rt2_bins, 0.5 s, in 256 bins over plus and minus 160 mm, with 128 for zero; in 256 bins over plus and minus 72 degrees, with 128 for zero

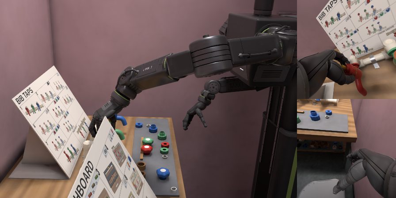R 207 -197 -24, -3 54 -84, 84 -44 -31, 81, tips 13 -10 103, 18 89 104, 3 90 105, -11 90 102, -24 88 86. L 612 170 125, -1 -1 -100, -97 -25 1, 33, tips 13 -16 105, 20 -61 105, 5 -63 105, -8 -34 54, -18 -33 48. Camera 573 1099 570, -11 -94 -33, -99 10 3

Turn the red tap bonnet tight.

0 128 127 128 128 128 128 0 128 128 128 128 128 128 128 128 128 128 128 128 128 128 128 128 127 128 128 127 153 212 130 109 121 126 137 125 127 138 125 128 128 127 128 128 127
